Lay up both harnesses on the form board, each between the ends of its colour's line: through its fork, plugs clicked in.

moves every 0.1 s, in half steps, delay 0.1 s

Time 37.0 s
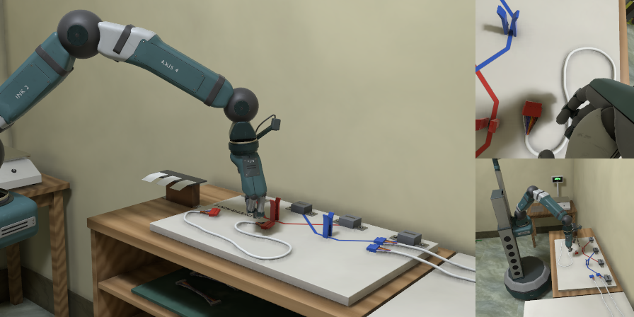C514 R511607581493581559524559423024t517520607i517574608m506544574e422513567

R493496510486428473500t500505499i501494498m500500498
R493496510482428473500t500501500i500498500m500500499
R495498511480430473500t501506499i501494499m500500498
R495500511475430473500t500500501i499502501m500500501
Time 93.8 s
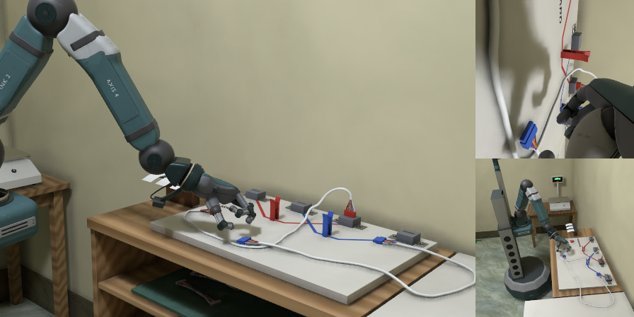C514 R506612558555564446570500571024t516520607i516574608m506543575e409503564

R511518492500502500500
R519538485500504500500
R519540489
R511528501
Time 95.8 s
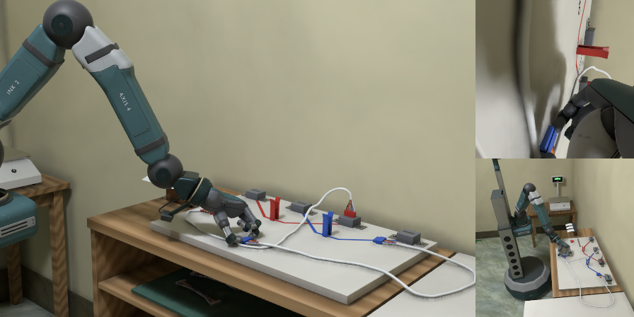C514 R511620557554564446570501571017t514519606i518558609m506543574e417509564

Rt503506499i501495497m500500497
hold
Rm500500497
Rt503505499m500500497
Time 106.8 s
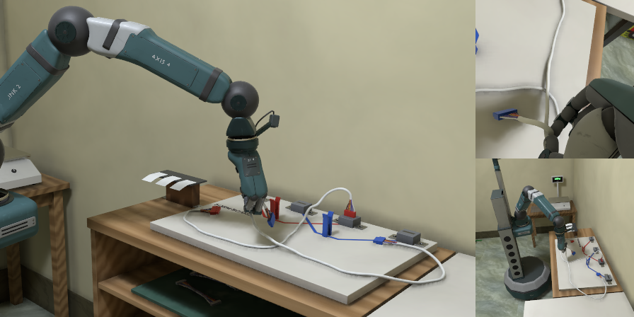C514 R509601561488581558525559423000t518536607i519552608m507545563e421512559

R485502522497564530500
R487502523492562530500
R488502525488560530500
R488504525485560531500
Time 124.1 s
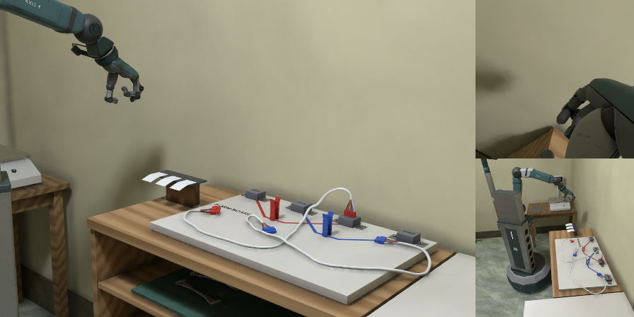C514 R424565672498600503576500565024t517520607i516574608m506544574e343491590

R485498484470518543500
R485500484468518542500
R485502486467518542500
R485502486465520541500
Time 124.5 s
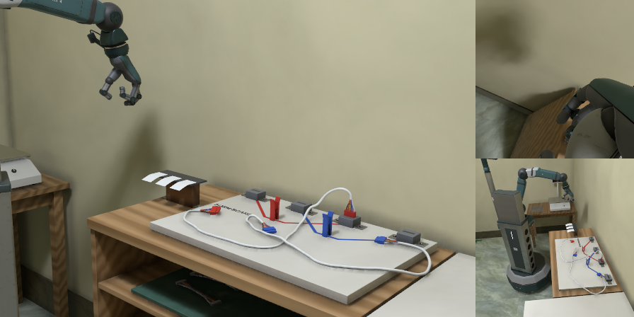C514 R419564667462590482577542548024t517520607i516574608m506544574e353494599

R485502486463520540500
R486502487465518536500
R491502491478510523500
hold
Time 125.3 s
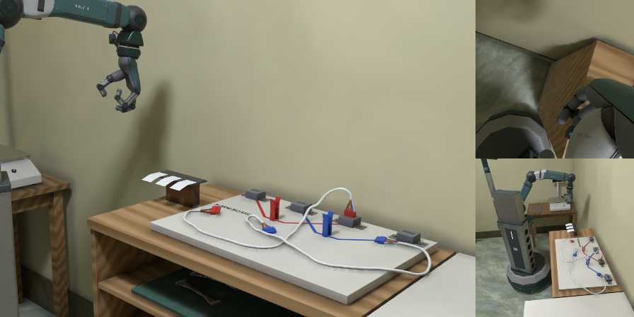C514 R415564664435569468565572523024t517520607i516574608m506544574e366501610

B476500516
B461499527
B451498535
B450498535
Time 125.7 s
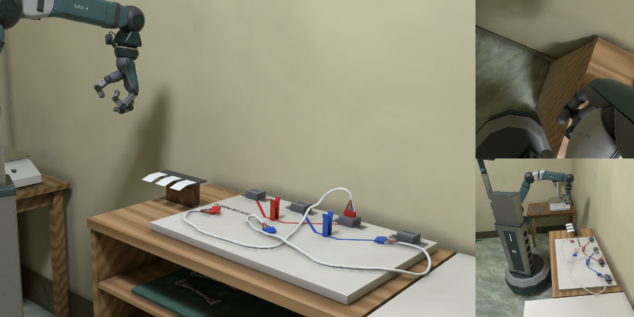C514 R414564657437569464564572527024t517520607i516574608m506544574e368501603

B455499530
R499500502 B467499522
B483500512
R498502504 B501500507
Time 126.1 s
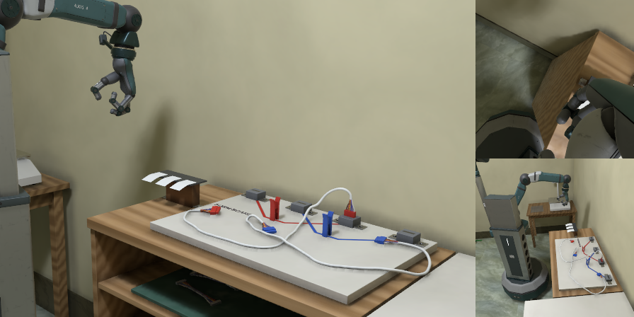C514 R414564647440569459561572532024t517520607i516574608m506544574e373501588

R499502502 B519500513
B535501526
R493500505 B547501537
B554502543
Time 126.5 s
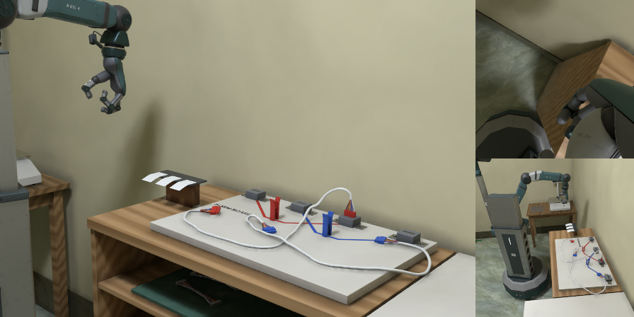C514 R404564658442569456560572535024t517520607i516574608m506544574e368501594

B555502544
B551502540
B542501532
B527501521
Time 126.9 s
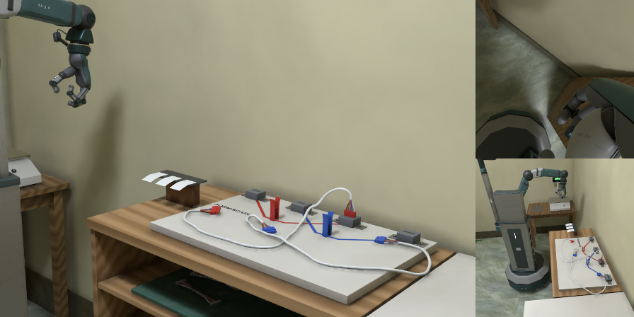C514 R378564680448569450555572541024t517520607i516574608m506544574e348501614

B512500509
R507498495 B503500497
B501500486
B503500477
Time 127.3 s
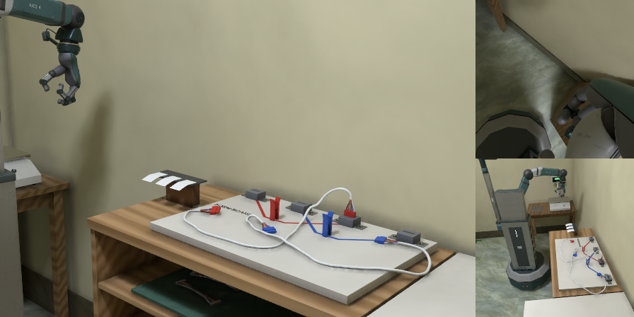C514 R370564686449569448554572543024t517520607i516574608m506544574e341501620

B505500469
B507500462
R502500501 B509500454
B510500447
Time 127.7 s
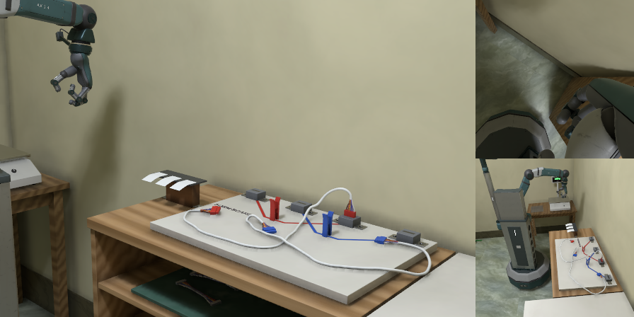C514 R379564684444569454558572538024t517520607i516574608m506544574e344501620

B511500441
R501500498500502500500 B512500435
B513499429
B514499425
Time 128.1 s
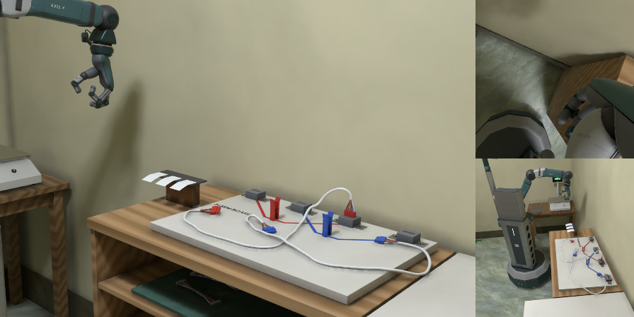C514 R396564677436569465564572526024t517520607i516574608m506544574e349501621

B514499422
R500500500 B515499420
B515499418
B515499417
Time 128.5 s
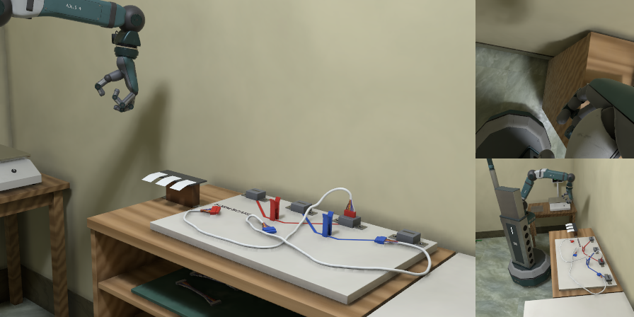C514 R413564666431569479568572512024t517520607i516574608m506544574e356501621

B516499416
B516499418
B515499420
B514499423
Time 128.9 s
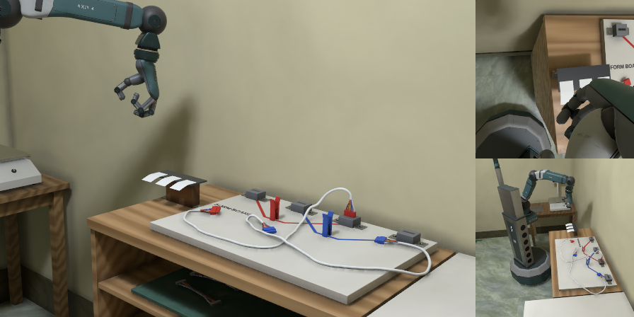C514 R431564647427569499569572493024t517520607i516574608m506544574e363501619

B513499427
B513499431
B512499437
B511499443
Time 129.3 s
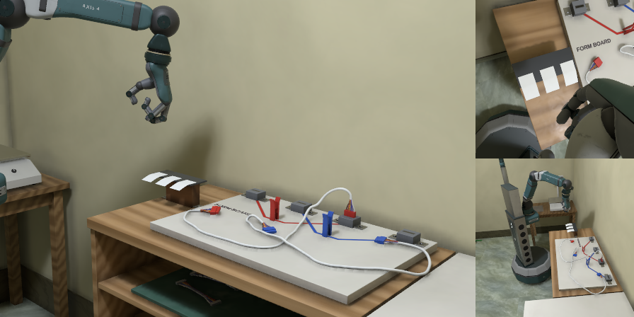C514 R440564631429569513566572480024t517520607i516574608m506544574e369501616

B509499451
B507499459
R499500502 B506500466
B505500474
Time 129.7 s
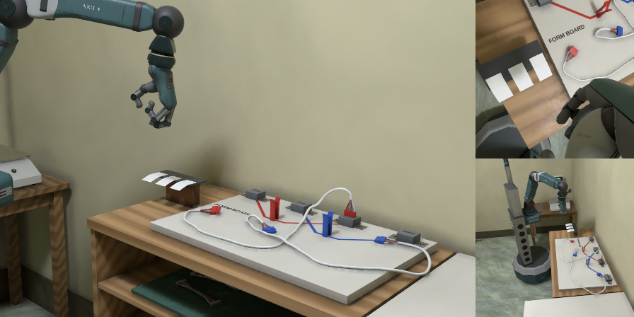C514 R445564615432569524562572469024t517520607i516574608m506544574e373501613

B504500482
R501500503500498500500 B502500491
hold
hold
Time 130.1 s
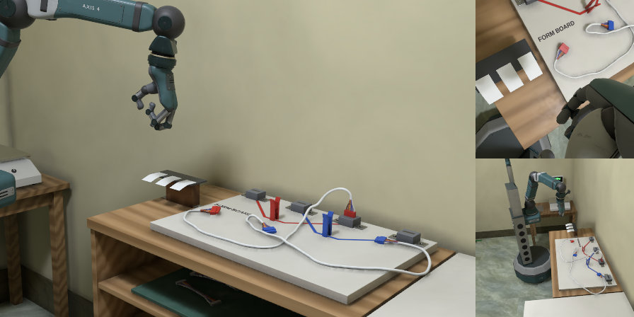C514 R447564612433569527561572467024t517520607i516574608m506544574e374501612

R501500498500498496500
R511498492498492472500
R519496483496486449500
R521496479493482437500
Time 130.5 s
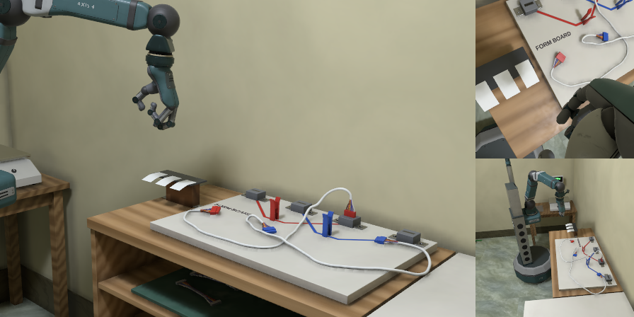C514 R449564610441577524571563469024t517520607i516574608m506544574e371499612

R524498478489480435500
R524498478486480433500
R524500478483482434500
R522502477480484435500
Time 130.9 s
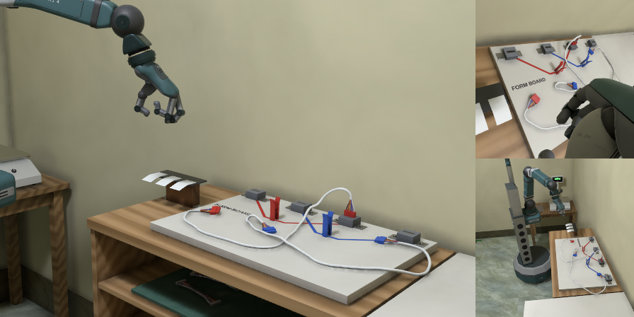C514 R455565605481598510595521478024t517520607i516574608m506544574e352493614

R522504477479486439500
R511502486485492462500
R503500495494496486500
hold
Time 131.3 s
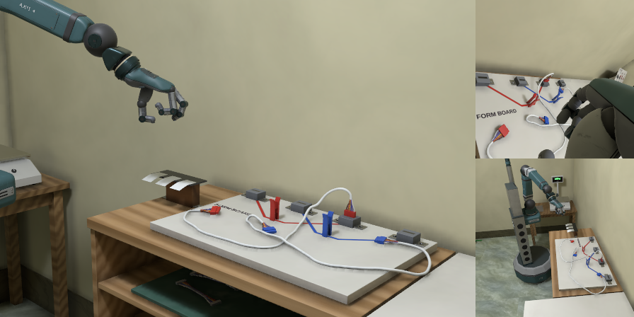C514 R460565601515599498598485486024t517520607i516574608m506544574e340491615

hold
R537516489493494501500
R575534478483486503500
R593546474479482506500
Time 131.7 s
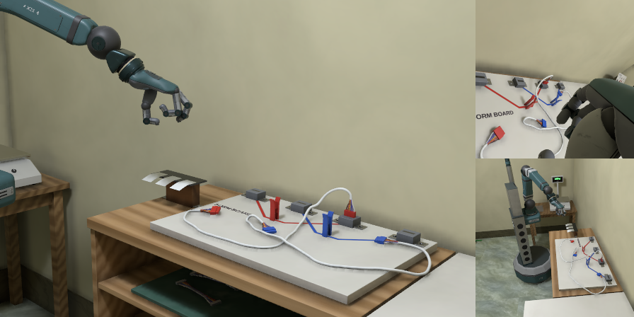C514 R465567600515599494598484490024t517520607i516574608m506544574e343491614

R591544473480480504500
R588542474479480501500
R590544475479480503500
R588542474480480504500
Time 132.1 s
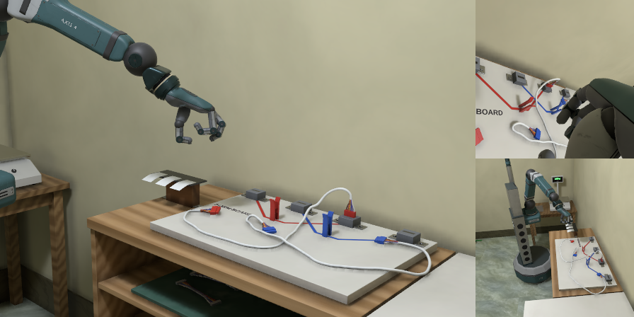C514 R482575594513598483599487504024t517520607i516574608m506544574e365497611

R588542474481482502500
R586544475481482502500
R583546476481480502500
R573548478482482500500
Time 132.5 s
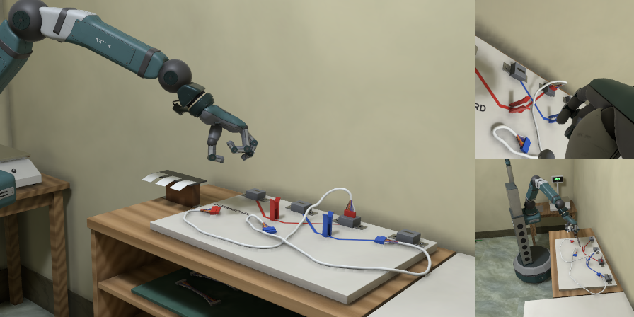C514 R503586587513594470597493521024t517520607i516574608m506544574e384508608

R560550482487486500500
R546554487488490501500
R536560491491492500500
R530562492494494499500
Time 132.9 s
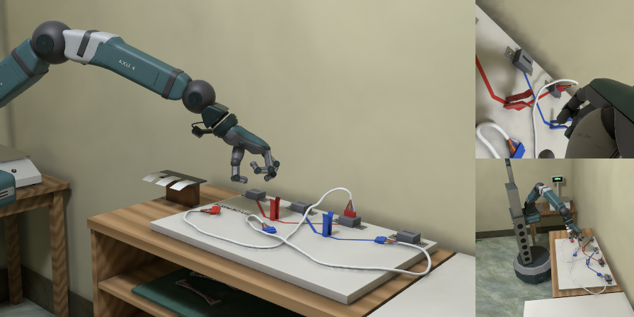C514 R515597583515591462595498531024t517520607i516574608m506544574e397520605

R526562493494494499500
R526562493493494501500
R523558493495494502500
R515536496
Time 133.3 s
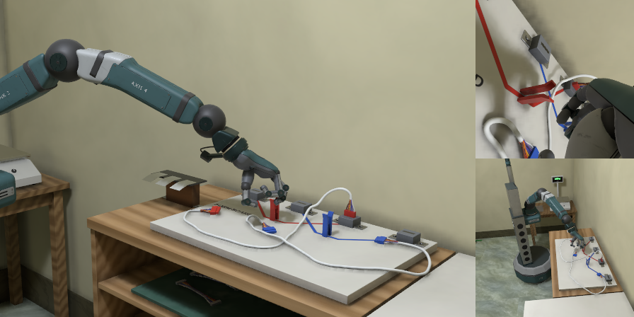C514 R520609582516590459594499535024t517520607i516574608m506544574e404530604

R504512500
hold
hold
R500518500
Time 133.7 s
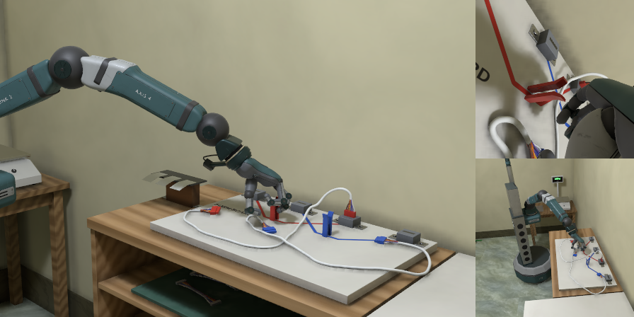C514 R522614581516589458593500536024t517520607i516574608m506544574e407534603

R498536499
R498538499
R498526499
R496512494
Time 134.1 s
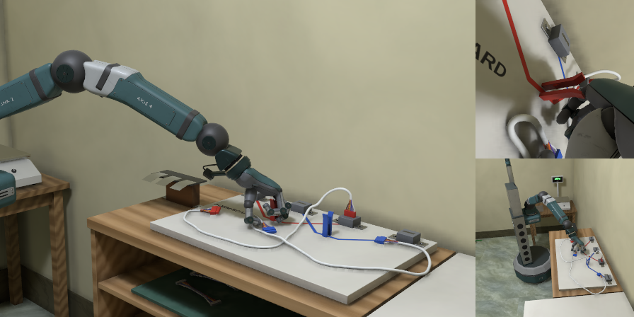C514 R522620581516589458593500536024t517520607i516574608m506544574e408536603

R493504488500502500500
R493502483
R490504480500502500500t500499500
R493506483500502500500
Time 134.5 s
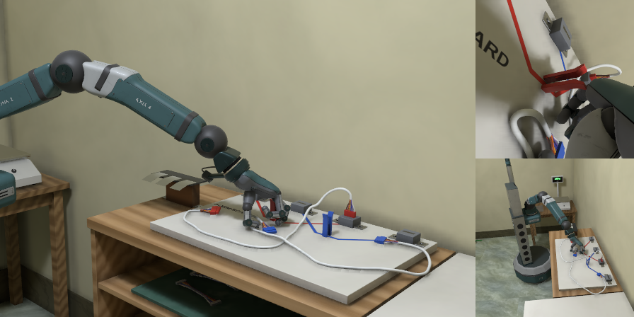C514 R521621578515589458594500535024t517520607i516575608m506544574e408536602

R495504482500502500500
R498502481501502498500t500499500
R502502483499502497500
R503502490
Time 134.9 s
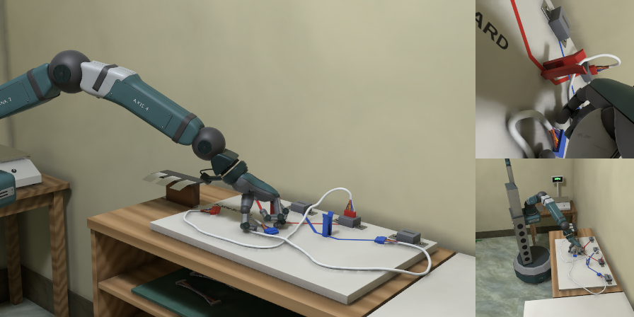C514 R520621575515589457594500533024t517520606i516574608m506544574e407536601

R500502496500500500500
hold
hold
R502494501496498498500
R504486500492494494500
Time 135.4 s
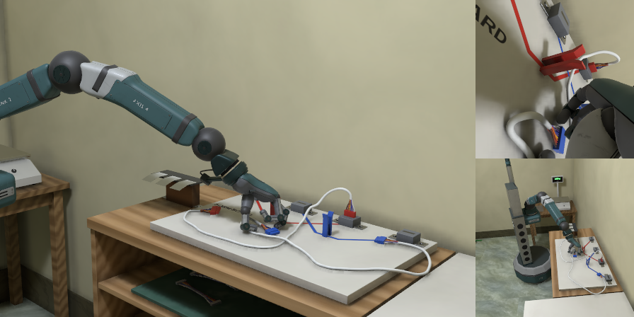C514 R520621574515589457594500533024t516520606i516574608m506544574e407536600

R505488498482486487500
R507494499471478482500
R508500497465476481500
R509500495465478481500
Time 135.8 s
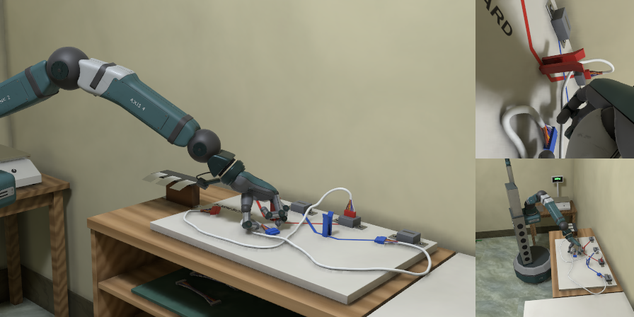C514 R522619573527581448591497542025t516519606i516574608m506544574e406534601

R506504496474484485500
R503508499485490490500
R499512497493496497500
R497510496
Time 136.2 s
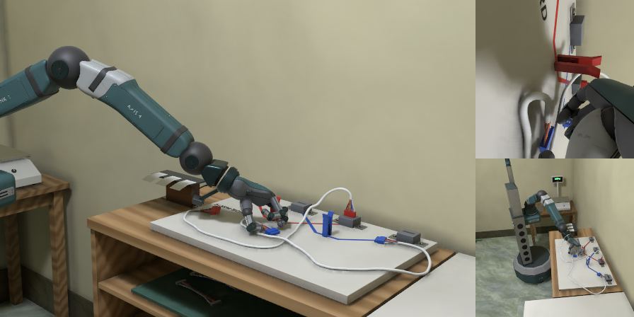C514 R524619572542566438584497554025t516519606i516574608m506544574e406534601

R494506495
R491504496
R493502497t501500500
hold
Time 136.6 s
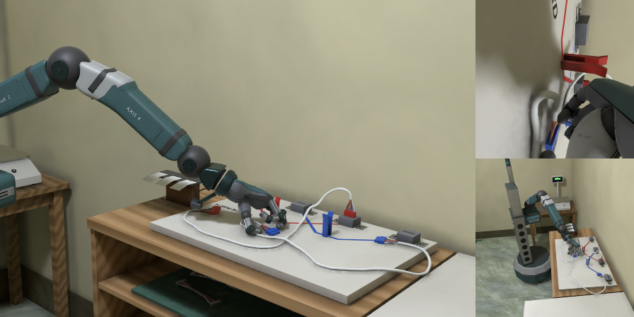C514 R522620571542566437584498554024t515520606i516574608m506544574e406534601

hold
Rt502499501
R502502501
R504502500501500498500
R508504502499500497500
Rt502499501
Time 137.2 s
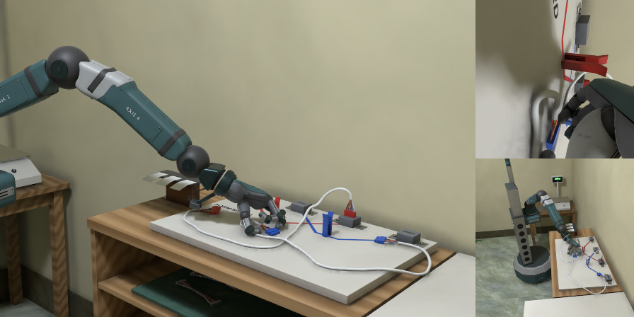C514 R522620571542566437584498554024t516520606i516574608m506544574e406534601

hold
Rt501504500i500495500
hold
Ri501495500
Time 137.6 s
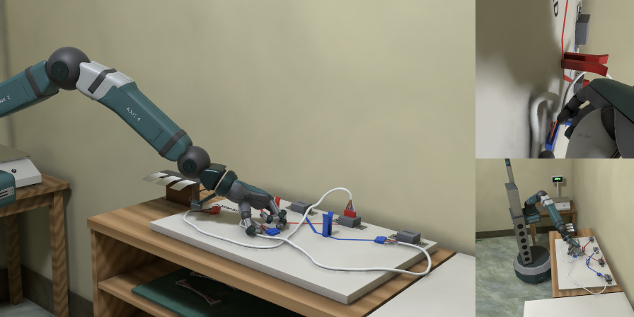C514 R523620571543565437584497554024t516519607i516573608m506544574e406534601

Ri501495500
Rt501503500i500495500
Rt502504500i501495500
Rt502505500i501495500
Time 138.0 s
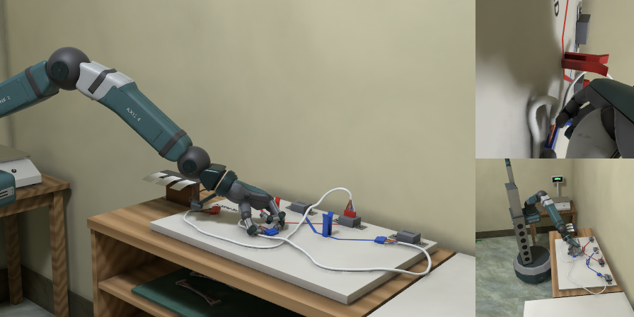C514 R523620571543565437584497554018t515522607i517566608m506544574e406534601

Rt502505500i500495500
R503504504500500500500t502502499i500498499
Rt502505498i501496498m500500498
Rt502506498i501494497m500500497
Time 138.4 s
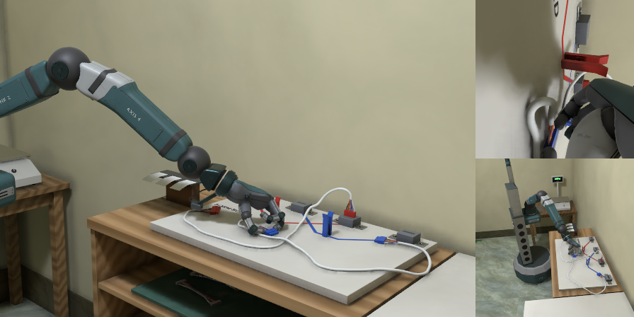C514 R523620571543565437584498554015t515524607i518564609m507544574e406534601

Rm500500497
Rm500500497
Rm500500497
hold
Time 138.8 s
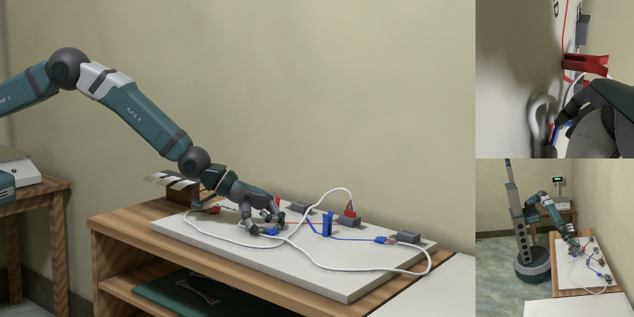C514 R523620571543565437584498554013t516526607i517565609m507544570e406534601

Rm500500497
R502500501
R502496501m500500497
R505494503
R508496506t501504498m500500497
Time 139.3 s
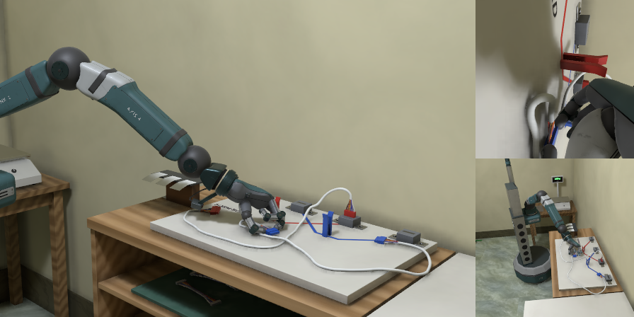C514 R523620571543565437584498554013t516526607i517565609m507544567e406534601

R511498510500498500500
R511500510
R508504506m500501498
R505506503m500501499
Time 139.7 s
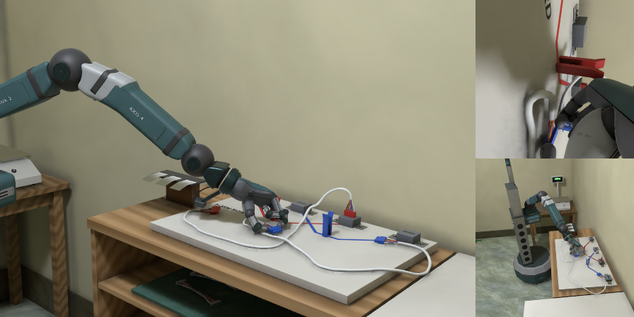C514 R525619573543565438583498555013t518526607i517565609m507544564e407535601

R504502502t500502499i501496498m500500502
Rt499498500i500502498m500498507
R502502501t499496501i499506499m500499507
R501502503498500499500i499506499m500500506
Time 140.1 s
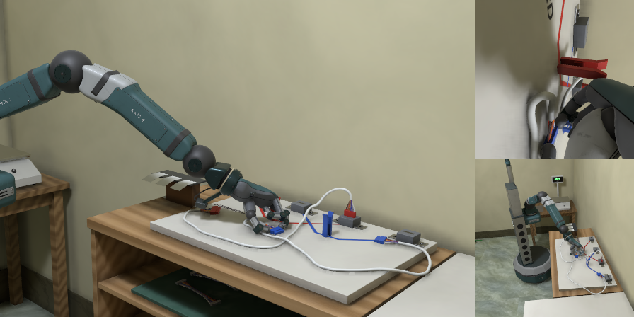C514 R526620573543565438583497555014t517526607i517566609m507544566e408536601

R502500501t500497500i499506500m500501506
Rt501497499
hold
Ri500502499
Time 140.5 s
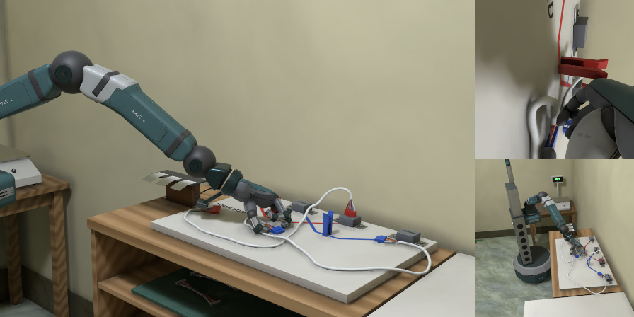C514 R526620574544565438583497556020t516523607i517572608m507544574e408536602

hold
hold
R495500491
R497500492t501500500i500499500
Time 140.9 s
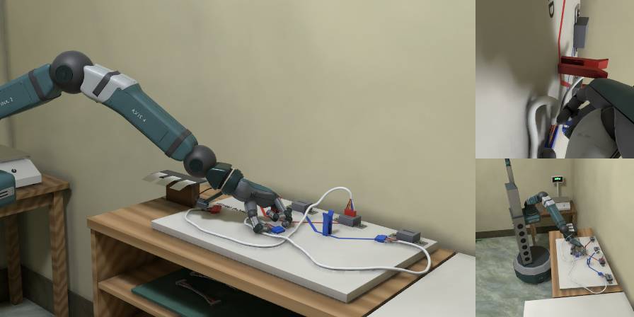C514 R527620574544565438583497556022t516522606i517573607m507544575e408536602

R499500493i500498501
Rt501500500
R500500496
R500500496
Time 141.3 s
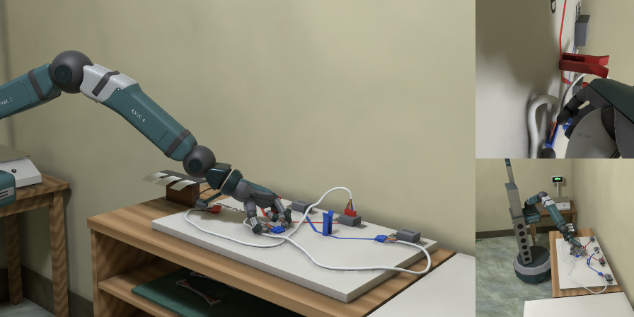C514 R526620573544565438583498556021t517522606i517572608m507544575e408536602

Rt501500501
hold
hold
R502502505498498499500
R504502506496496498500
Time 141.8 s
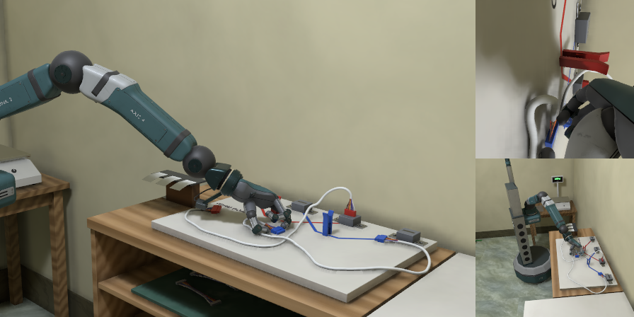C514 R526620572544565437583498555021t517522607i517572608m507544575e408536601

R504504506497498496500t500501500
hold
R501504503
hold
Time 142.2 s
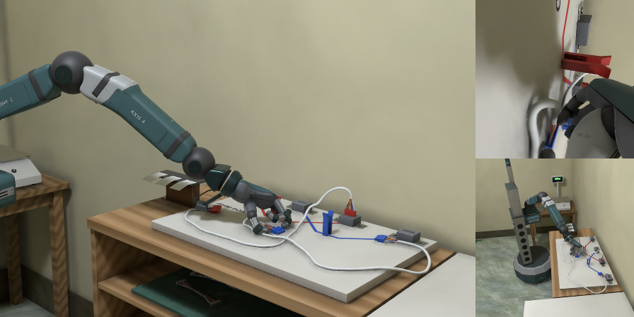C514 R527620573545563437582497557021t516521607i517572608m507544575e408537602

Rt502506500i501495500
R502502501500500500500t502506500
Ri501495500
Ri500495500
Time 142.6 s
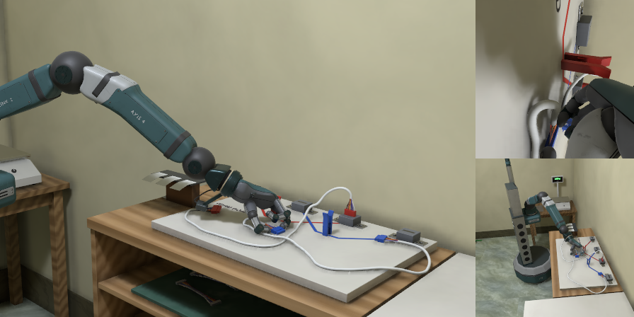C514 R527620573545563437582498557017t516524607i517568608m507544575e408537602

Ri500495500
Rt501500499i500498499m500500499
R500504500t501504498i501495498m500500497
Rt501505498i501494498
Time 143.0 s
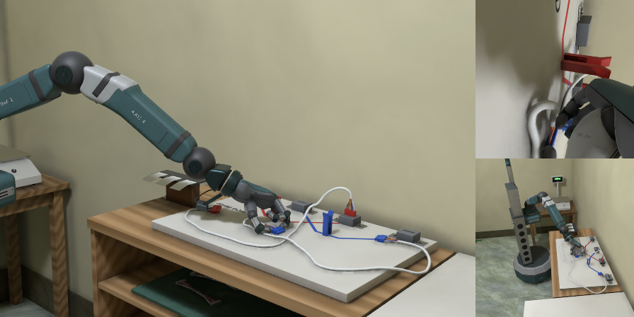C514 R527620573545563437582498557015t516525607i517565608m507544574e408537602

Ri501494498m500500497
Rm500500497
Rt501505498m500500497
Rm500500497
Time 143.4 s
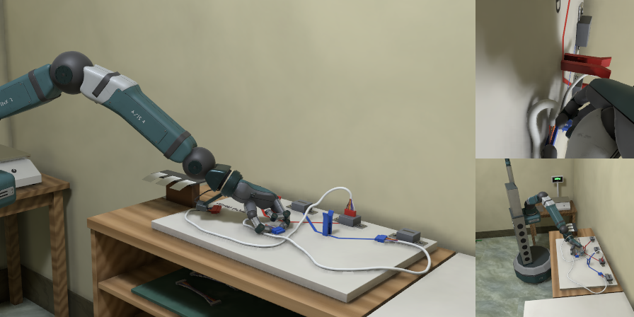C514 R527620573545563437582498557014t516526607i517565609m507544570e408537602

hold
R501502498505502504500m500500497
R501498498512506512500
R504498497523512518500i501493497m500500497
